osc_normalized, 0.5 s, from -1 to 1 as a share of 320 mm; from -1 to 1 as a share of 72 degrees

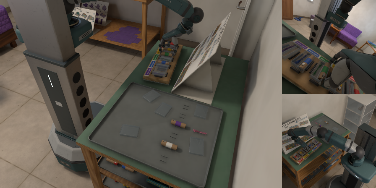R 239 -501 63, -22 -2 -98, -11 99 0, 37, tips 14 11 124, 15 81 126, 6 45 64. Base. Camera -746 -815 694, 66 32 -68, 43 -90 0

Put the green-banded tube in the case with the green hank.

[0.000, 0.000, 0.001, 0.000, 0.000, 0.000, 0.14, 0.001, -0.032, 0.002, -0.004, 0.031, 0.000, 0.000, 0.000, 0.000, 0.000, 0.000, 0.000]
